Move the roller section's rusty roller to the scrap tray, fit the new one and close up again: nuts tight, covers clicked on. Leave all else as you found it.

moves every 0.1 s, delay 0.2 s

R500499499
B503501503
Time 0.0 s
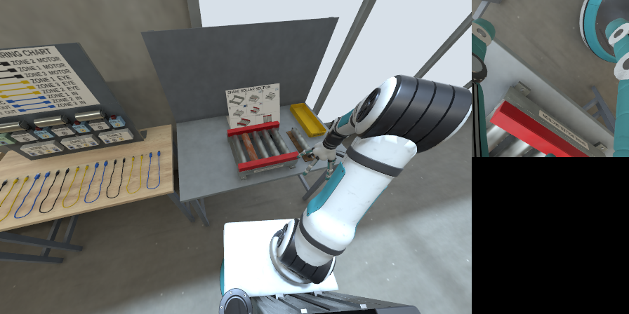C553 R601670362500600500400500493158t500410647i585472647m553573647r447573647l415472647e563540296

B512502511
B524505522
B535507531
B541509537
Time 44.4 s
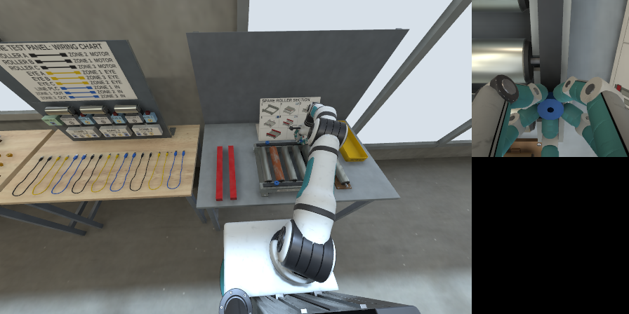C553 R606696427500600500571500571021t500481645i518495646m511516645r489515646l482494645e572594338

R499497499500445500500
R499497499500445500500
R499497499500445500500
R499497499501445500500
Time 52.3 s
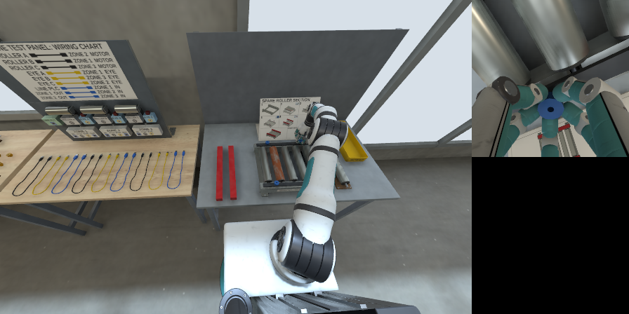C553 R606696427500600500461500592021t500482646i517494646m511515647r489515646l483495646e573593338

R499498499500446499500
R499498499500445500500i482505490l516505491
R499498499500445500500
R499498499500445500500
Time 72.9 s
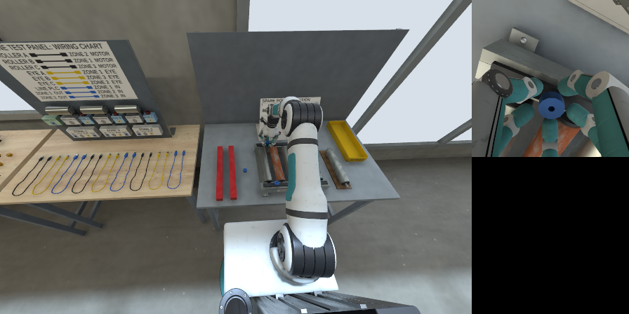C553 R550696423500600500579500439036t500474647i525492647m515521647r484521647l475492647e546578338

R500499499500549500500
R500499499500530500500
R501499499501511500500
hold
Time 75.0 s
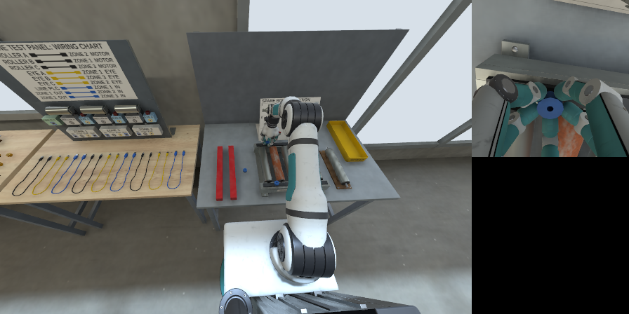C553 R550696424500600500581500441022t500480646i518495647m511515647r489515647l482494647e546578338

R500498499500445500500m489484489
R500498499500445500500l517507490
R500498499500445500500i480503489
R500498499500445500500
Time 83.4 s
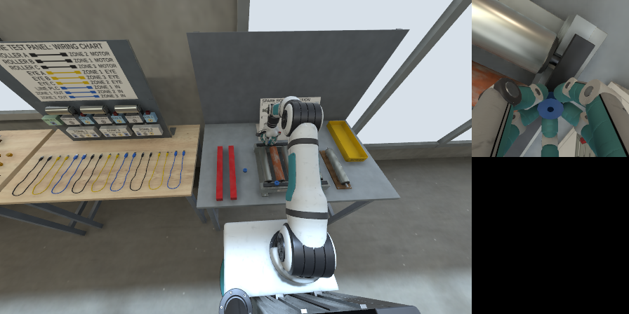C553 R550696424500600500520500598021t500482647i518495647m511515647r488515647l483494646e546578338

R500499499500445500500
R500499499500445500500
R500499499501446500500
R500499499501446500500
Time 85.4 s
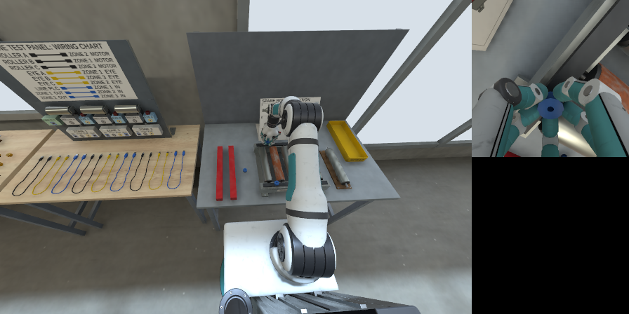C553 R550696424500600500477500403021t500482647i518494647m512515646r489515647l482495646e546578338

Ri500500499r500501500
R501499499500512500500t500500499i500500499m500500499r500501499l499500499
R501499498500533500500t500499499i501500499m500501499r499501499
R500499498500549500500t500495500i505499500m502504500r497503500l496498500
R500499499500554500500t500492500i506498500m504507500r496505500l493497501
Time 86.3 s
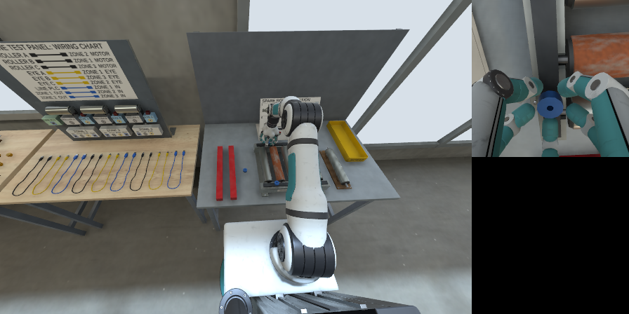C553 R550696424500600500413500450037t500473647i525493647m516521646r485521647l475492647e546578337

R501499499500554500500
R500499499500554500500
R500499500500555500500
R500499499500555500500
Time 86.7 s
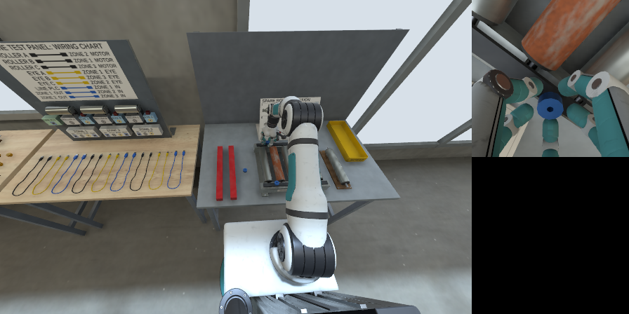C553 R550696423500600500407500537036t500474647i525492647m516521646r485521647l475492647e546578337

R501499499501554500500
R501499499501554500500
R501499499500555501500
R501499499500555501500
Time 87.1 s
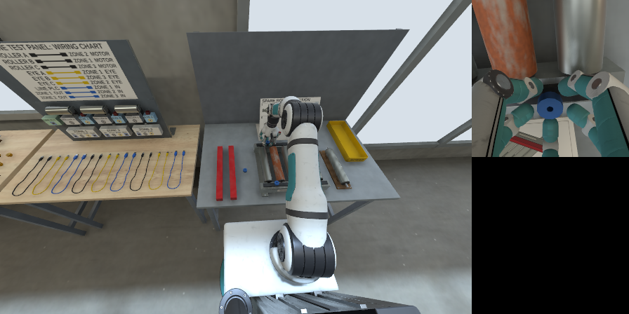C553 R550696424500600500453500588036t500474647i525492647m516521646r485521647l475492647e546578337

R501499499500555500500
R500499499500554500500
R500499499500554500500
R500499499500555500500
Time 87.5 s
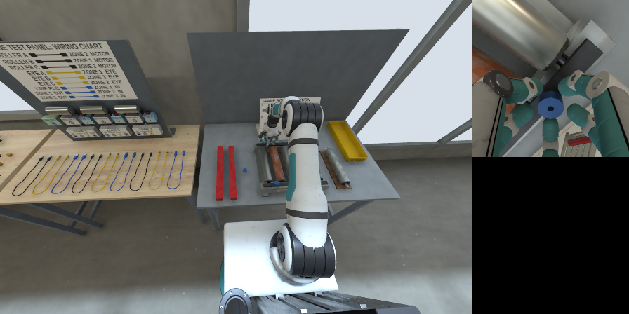C553 R550696424500600500532500595036t500474647i525492647m516521646r485521647l475492647e546578337

R501499499500555500500
R501499499501554501500
R501499499501554501500
R501499499500555500500
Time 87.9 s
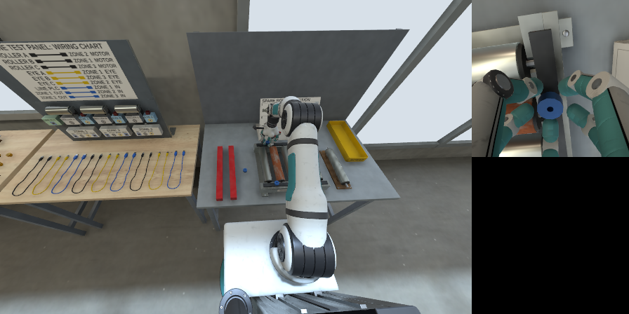C553 R550696424500600500594500534036t500474647i525492647m516521646r485521647l475492647e546578337

R500499499500555500500
R500499499500555500500
R500499499500554500500
R501499499500554500500
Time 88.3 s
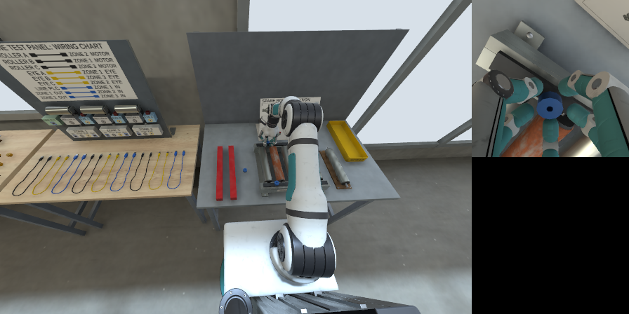C553 R550696424500600500594500465036t500474647i525492647m516521646r485521647l475492647e546578337

R501499499500555500500
R501499499500550500500
R500499499500530500500
hold
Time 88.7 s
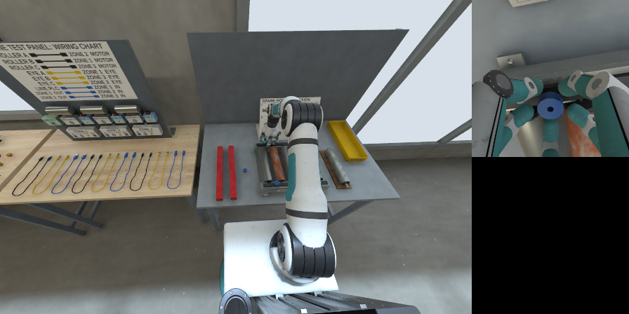C553 R550696424500600500531500405036t500474647i525492647m516521646r485521647l475492647e546578338

hold
R501499499500500500500t500501500i499500500r500499500
Rt500505500i496501500m498497500r502497500l504502500
R501499499501497500500t500508500i492502500m496494500r504494500l507503500
R501499499501479500500t500506500i490503500m494492500r506492500l510503500
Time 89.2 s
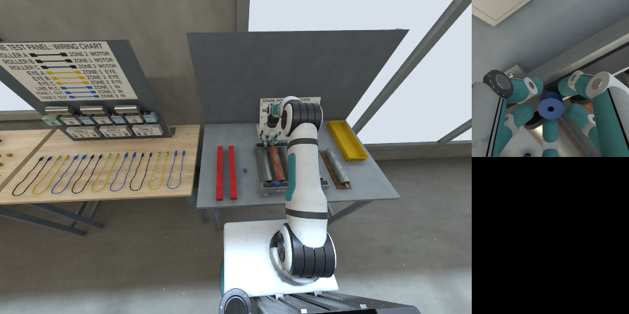C553 R550696424500600500514500401036t500475647i525492647m516521646r485521647l475492647e546578338

R500499499500459500500t500506500i494502500m497496500r503495500l505502500
R500499499500449500500t500501499i498500499m497496499r501499499l501500499
R500500498500446500500t500506497i492502496m496495497r506494496l507503496
R501500498500445500500t500510494i485504491m492489492r510488491l514505492
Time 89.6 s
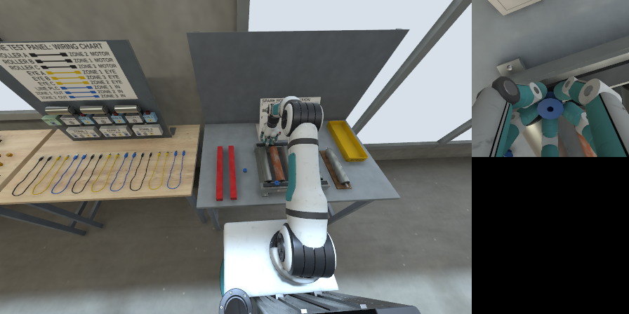C553 R550695424500600500551500414024t500481648i519495648m512516647r487516648l481494648e546578338

R501499499500445500500t500515492i479506488m489484489r513484488l519507489
R501499499500446500500i480505488
R501498499500446500500r512485490
R501498499500445500500
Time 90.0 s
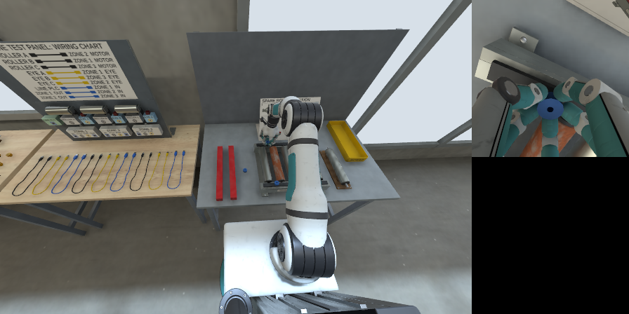C553 R550696424500600500597500477021t500482647i518495647m511515646r489515646l483494646e546578337

R501498499500445500500l517507490
R501498499500445500500
R501498499500445500500
R501498499500445500500
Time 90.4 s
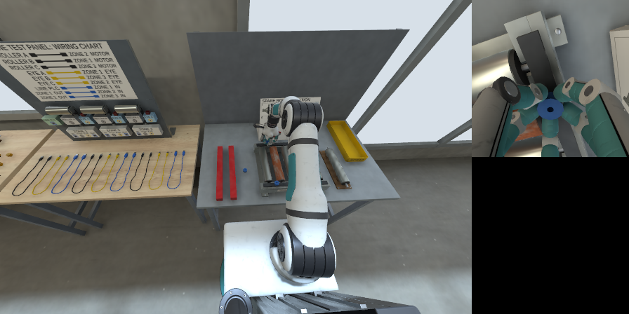C553 R550696424500600500584500554021t500482647i518495647m511515646r489515647l483494646e546578337

R501498499500445500500
R501498499501446500500
R501498499501446500500
R501498499500445500500t500513493i480503489m490485490l517508490
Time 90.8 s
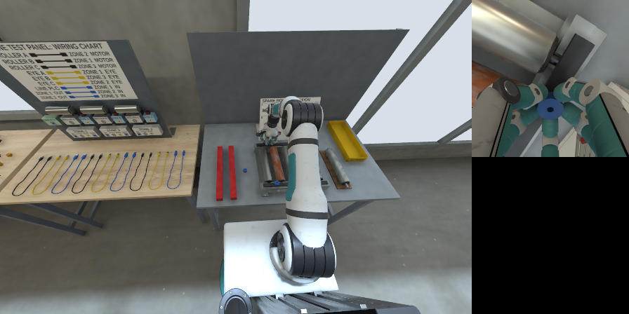C553 R550696423500600500529500596021t500482647i518495647m511515646r489515647l483494646e546578337

R501498499500445499500
R501498499500445500500
R500498499500445500500
R500498499500445500500
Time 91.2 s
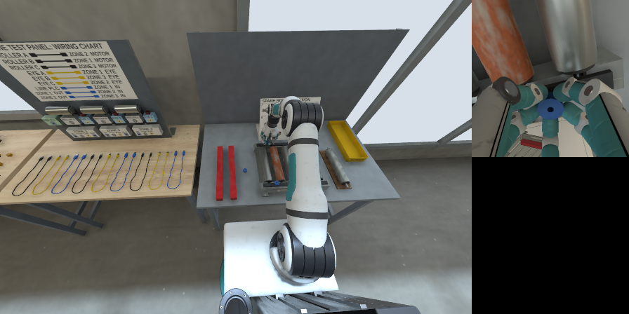C553 R550696423500600500443500582021t500482647i518495647m511515646r489515647l483494646e547578337

R500498499501446500500
R501498499501446500500
R501498499500445500500
R500498499500445500500
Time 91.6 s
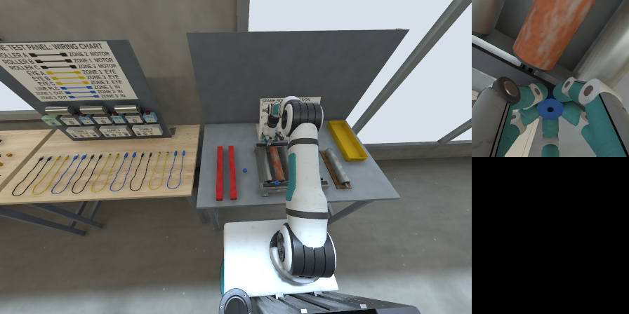C553 R550696423500600500403500526021t500482647i517495647m511515646r489515647l483494646e546577337

R500498499500445500500
R500498499501445500500
R500498499501445500500r511484489
R500498499500446500500
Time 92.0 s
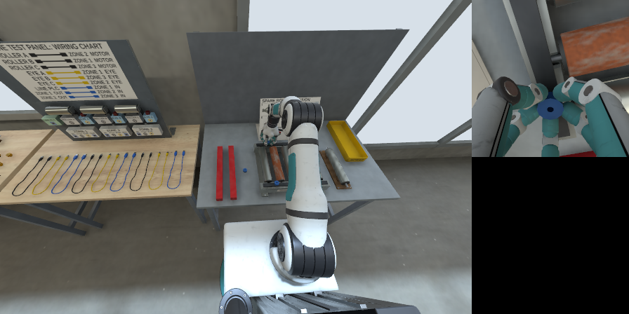C553 R550696424500600500420500440021t500482647i518495647m511515646r489515647l483494646e546578337

R500498499500458500500
R501498499500478500500
hold
hold
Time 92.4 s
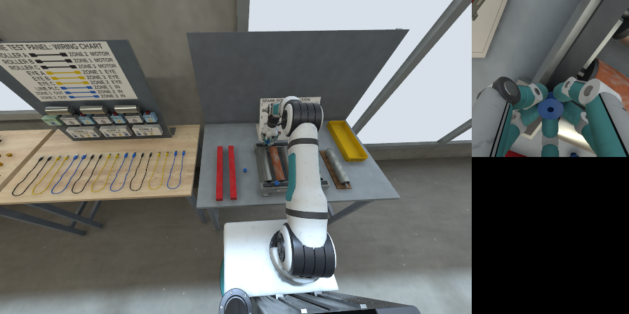C553 R550695424500600500475500403021t500482647i518495647m511515646r489515647l483494646e546578337

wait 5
R501497499t500507497i489502495m494493495r506492495l509503495
Rt500501500i499500500m500499500r500499500l501500500
Rt500499500i501500500m501500500r500501500l499500500
R501498499501504500500m501500500
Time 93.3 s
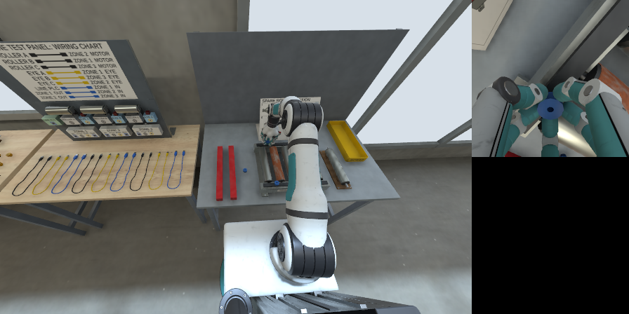C553 R550695424500600500477500403021t500482647i518495647m511515646r488515647l482494647e547578337

R500499499500523500500t500499499i500500499m500500499r500500499l500500499
R500499498500542500500i501499499m500501499r499500499l499500499
R501499498500552500500t500495499i505498499m502504499r497503499l496498499
R501499499500554500500t500494500i507498500m503506500r497504500l494497500
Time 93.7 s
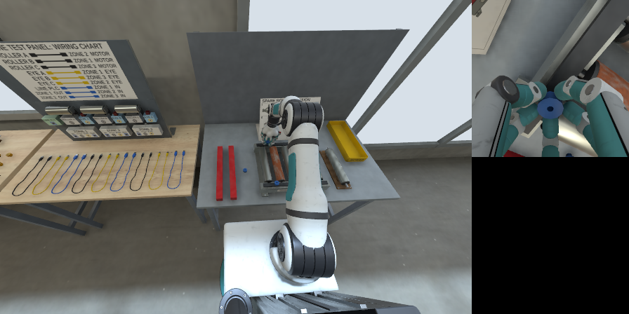C553 R550695424500600500464500407025t500480647i519494647m513516647r488517647l480494647e546577337

R501499499500555500500i505498500m502504500l495498500
R500499499500555500500t500498500i502499500l498499500
R500499499500555501500
R500499499500554501500
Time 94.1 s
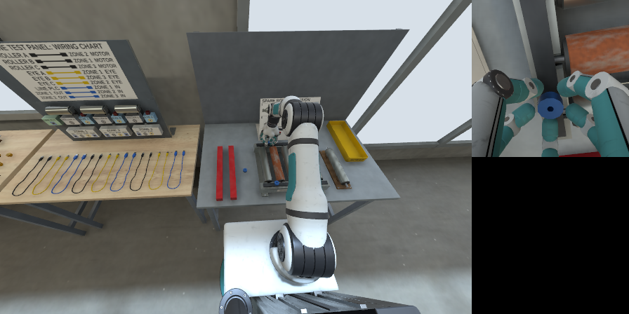C553 R550695424500600500405500469036t500474647i525492647m515521646r485520647l475492646e546577337

R501499499500554500500
R501499499500554500500
R500499499500555500500
R500499499500555500500
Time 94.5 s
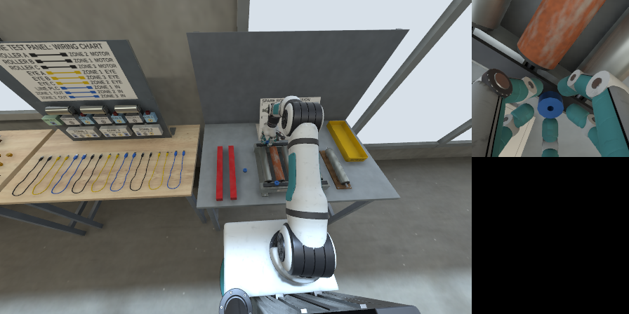C553 R550695424500600500411500546036t500474646i525492647m515521646r485521647l475492646e546577337

R500499499500555501500
R501499499500554501500
R501499499500554500500
R501499499500555500500
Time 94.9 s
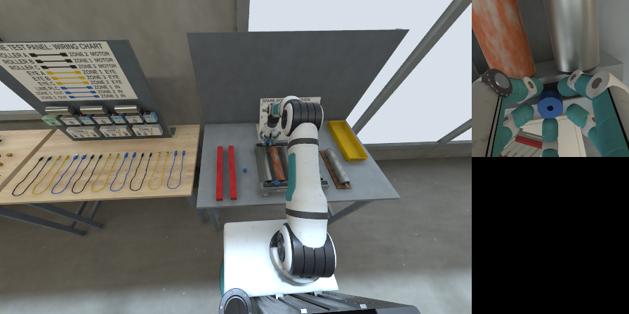C553 R550695424500600500472500596036t500474646i525492647m515521646r485521647l475492646e546577337

R500499499500555500500
R501499499500554501500
R501499499500554501500
R501499499500548500500
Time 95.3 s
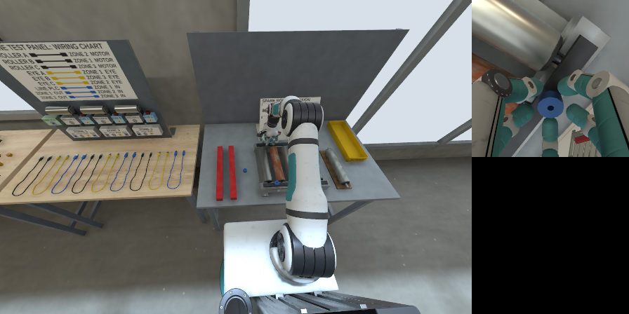C553 R550695424500600500541500591036t500474646i525492647m515521646r485521647l475492646e546577337

R500499499500528500500
hold
R501499499500501500500
hold
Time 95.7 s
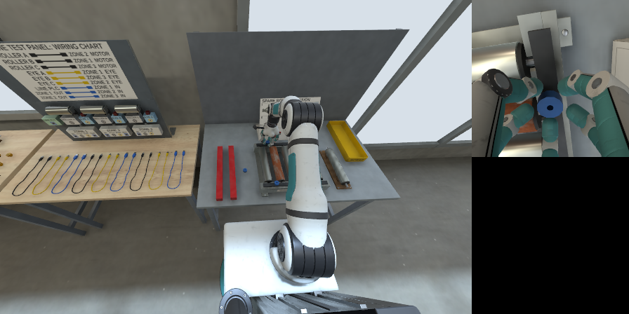C553 R550695424500600500587500549036t500474646i525492647m515521646r485521647l475492646e546577337

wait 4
R500500499
hold
hold
hold
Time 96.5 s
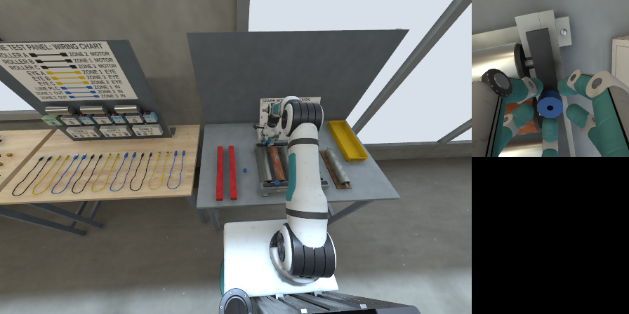C553 R550695424500600500587500549036t500474646i525492647m515521646r485521647l475492646e546578338

Rt500502500i498501500m499499500r502498499l502501500
R501499499500497500500t500505500i495502500m497496500r504495499l505502500
R501499499500478500500t500509500i492503500m495493500r506492500l508503500
R500499498500458500500t500510500i490503500m494491500r506492500l510503500
R500499498501448500500t500502499i495501498m498497498r502497498l504501498
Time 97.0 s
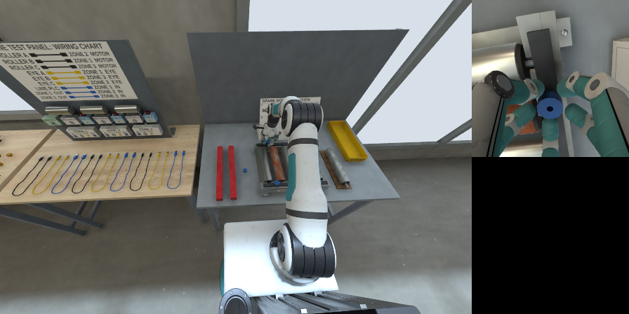C553 R550695424500600500580500559027t500479647i521493647m513518646r488517647l479493647e546578338

R501499499501446500500t500506495i491502494m495493494r506492493l508503494
R501500499500445500500t500510493i485504490m491487490r511486489l514505490
R501498499500445500500t500511494i484504490m491487491r511486490l515505491
R500497499500445500500i485504491r511487491l514505492
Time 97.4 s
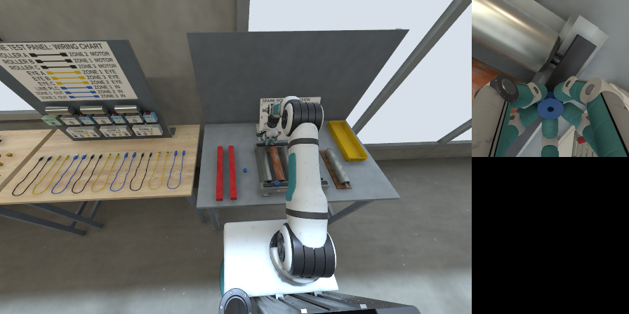C553 R550696423500600500525500597022t500481646i518495646m511516645r488515646l482494645e546577337

R500497499500446500500r511488491
R500497499500446499500
R501497499501445500500
R501497499500445500500
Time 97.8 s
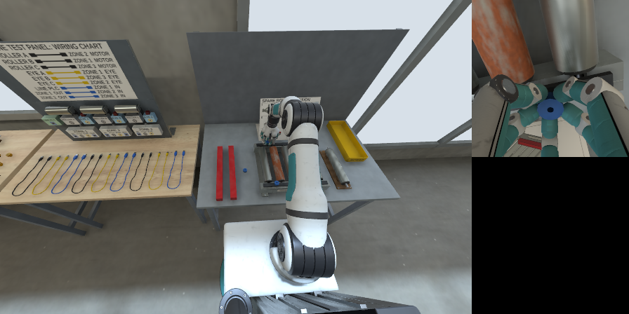C553 R550696423500600500448500586021t500481645i518495646m511515645r488515646l483494645e546578337

R500497499500446500500
R500496499500445500500
R501497498501445500500
R501499499501446500500
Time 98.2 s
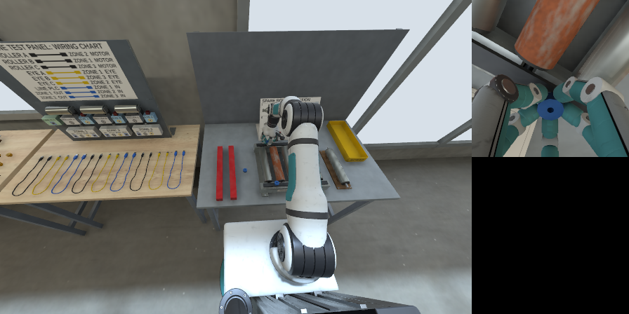C553 R550695424500600500403500522021t500481645i518495645m511515645r489515646l483495645e546578337

R501499499500446500500
R500498499500445499500
R500498499500445499500
R500498499500446500500
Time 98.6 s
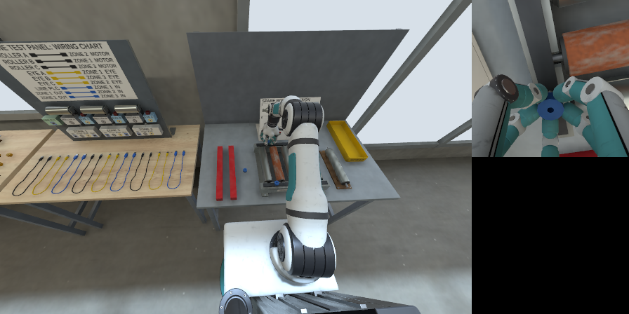C553 R550695424500600500416500445021t500481645i518495645m511515645r489515646l482495645e547577337

R501499499500452500500
R501499499500472500500
hold
Rt500509495i486504492m491490492r511488491l512503493
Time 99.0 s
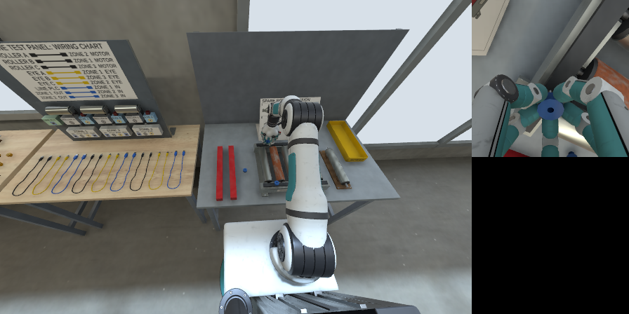C553 R550694424500600500475500403021t500481645i518495645m511515645r489515646l482495645e546577337

Rt500506497i491502495m493493495r508492494l508502496
R500496499
R500486499
R494478502501504500500i490503495
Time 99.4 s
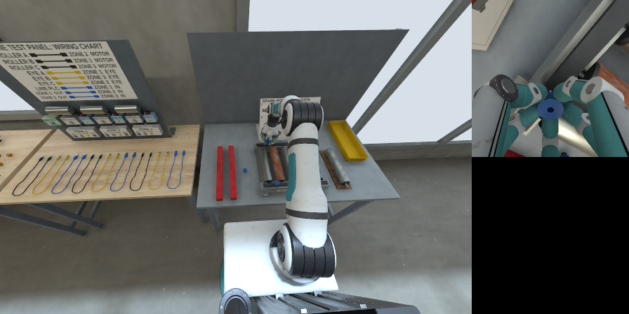C553 R550694424500600500476500403022t500481646i518494646m511515645r489515646l482494645e546577337

R477479509501516500500
R462487511500529500500
R456495502499539501500t500508496i489503494m492492495r509491493l509503495
R457500489500544501500t500509495i486504493m491491494r510489492l512504494
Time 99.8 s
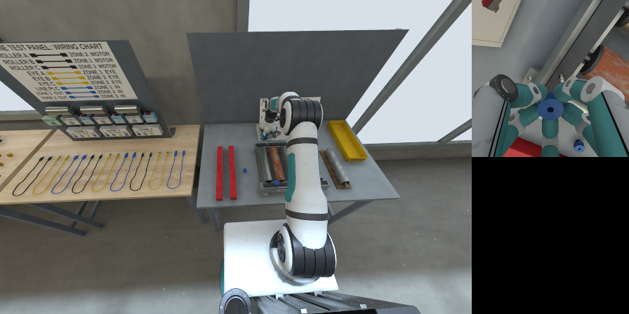C553 R541687427500600501455501411022t500481646i518494646m511515645r489515646l482494645e542575337

R462500475500546500500t500511494i485504492m490489492r511488491l513504493
R466501465500546500500
R470502462500547501500
R471503461500547501500
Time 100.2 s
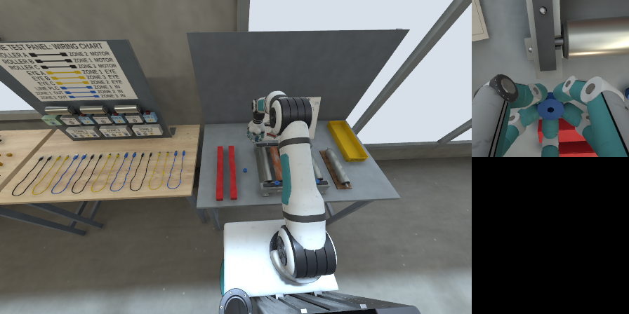C553 R524687418500600500410501457021t500481645i518494646m511515645r489515645l483494645e534569332

R474512464500543500500
R477526469499538500500
R485538479499532501500
R494544490500524501500
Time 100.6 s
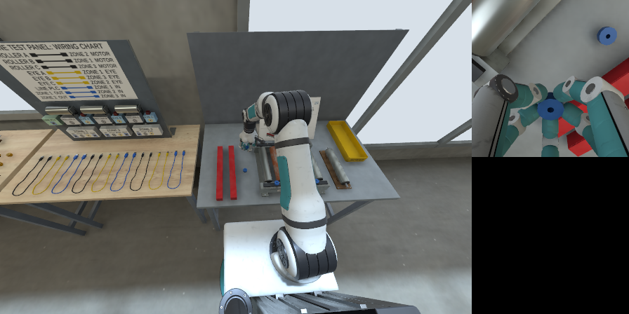C553 R513693403501600500402500519021t500481645i518494646m511515645r489515645l483494645e529564328

R499541497500516500500
R501534499500510500500t500508496i488503494m492491494r510490493l510503495
R501525499501506501500t500507497i489503495m493493495r509492494l508502496
R501518499i490503495
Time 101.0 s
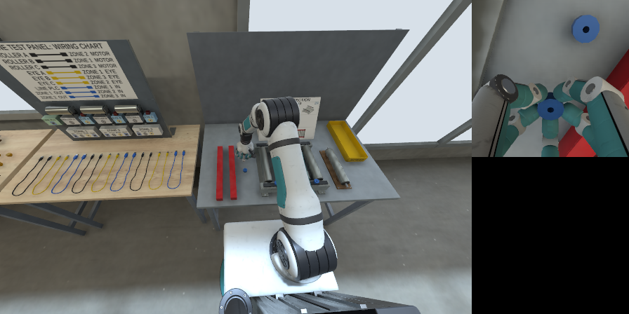C553 R511709401501600500410501543021t500481645i518494646m511515645r489515645l483494645e527571332

R501510500500500500500
Rt500507496
hold
hold
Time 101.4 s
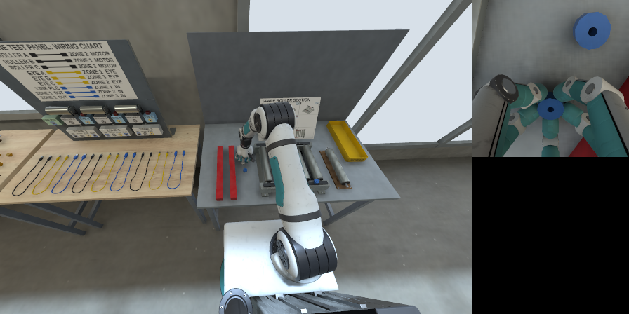C553 R511716401500600500411500546022t500481646i518494646m511515645r489515645l483494645e526576335

Rt500505498i493502496m495495497r506494496l505502498
Rt500501499i498501499m499499499r502498499l502501499
Rt500499500i501500500m500501500r500501500l499500500
R501500499
